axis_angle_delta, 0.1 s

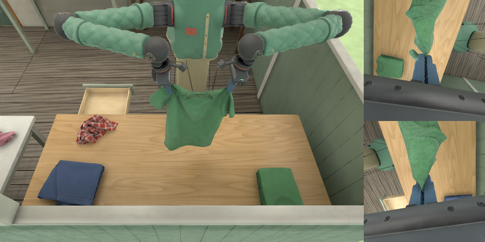R 728 -159 1402, 0 17 -99, 100 -1 0, 3. L 728 93 1412, 0 -17 -99, -100 1 0, 2. Base. Camera 1387 -121 2116, -57 1 -82, 2 100 1

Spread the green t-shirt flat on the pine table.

right position: 0.0 -0.1 0.0; rotation: -0.28 -0.94 0.19 0.2; gripper: 0.3
left position: 0.0 -0.2 0.1; rotation: 0.61 0.23 -0.76 0.1; gripper: 0.4
base: 0.0 0.0 0.0
